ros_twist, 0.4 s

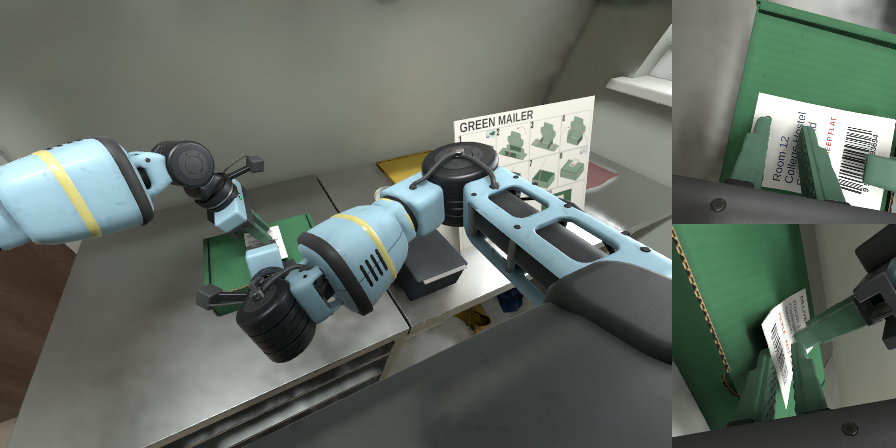R 476 -22 996, 87 -2 -50, 50 -1 87, 14. L 552 -31 989, -1 -43 -91, -100 3 0, 24. Base. Head -22 45. Camera 144 -30 1394, 66 -27 -71, -38 -93 0

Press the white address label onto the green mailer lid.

right_twist: {linear: {x: -0.056, y: -0.025, z: 0.047}, angular: {x: 0.00, y: 0.03, z: 0.00}}
right_gripper: {position: 0.040}
left_twist: {linear: {x: 0.000, y: 0.000, z: 0.000}, angular: {x: 0.00, y: 0.00, z: 0.00}}
left_gripper: {position: 0.024}
cmd_vel: {linear: {x: 0.000, y: 0.000}, angular: {z: 0.000}}
head: {pan: 0.00, tilt: 0.00}
